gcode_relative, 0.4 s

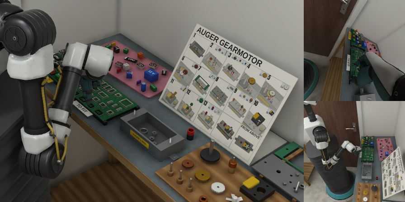R 303 -176 113, -1 0 -100, 77 64 0, 12, tips 15 27 124, 15 65 125, 6 44 74, -10 40 66, -22 39 59. Base. Camera -855 -793 1039, 77 27 -58, 37 -93 6

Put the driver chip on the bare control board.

G91 G1 X0.6 Y0.0 Z-0.2
M100 (base) 46.2 23.2 13.1
